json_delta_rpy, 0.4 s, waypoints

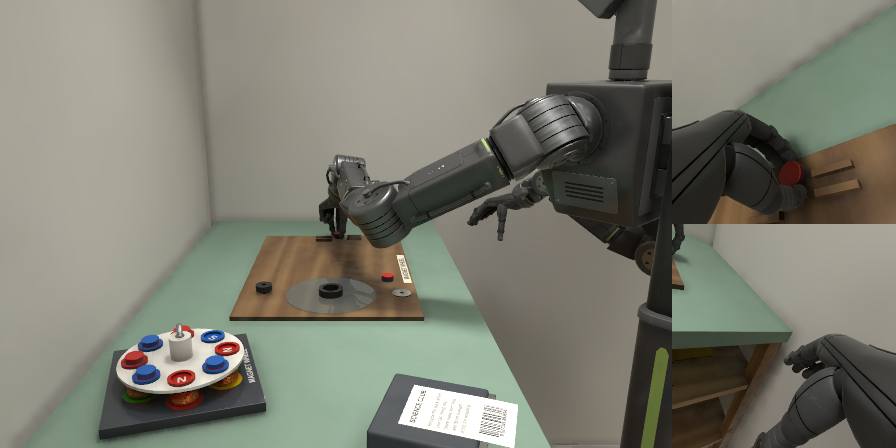R 431 -147 13, 20 29 -93, 98 -5 20, 81, tips 13 -10 103, 18 89 104, 3 90 105, -11 90 102, -24 88 86. L 634 182 23, 0 0 -100, -94 33 0, 23, tips 13 -22 105, 20 -56 106, 5 -57 106, -8 -34 55, -17 -33 50. Base. Camera -411 1044 430, 75 -61 -27, -63 -77 -1

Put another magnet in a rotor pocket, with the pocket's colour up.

{"right": {"position": {"x": 0.2, "y": -0.1, "z": -0.1}}, "left": {"position": {"x": -0.8, "y": 1.0, "z": 9.1}, "grip": 0.03, "thumb": {"thumb_x": 2.8, "thumb_y": -29.7, "thumb_z": -12.5}, "index": {"index_x": -2.4, "index_y": 16.2, "index_z": -6.6}, "middle": {"middle_x": 0.0, "middle_y": 14.5, "middle_z": -6.8}, "ring": {"ring_x": 0.0, "ring_y": 0.0, "ring_z": -3.3}, "little": {"little_x": 0.0, "little_y": 0.0, "little_z": -2.0}}}
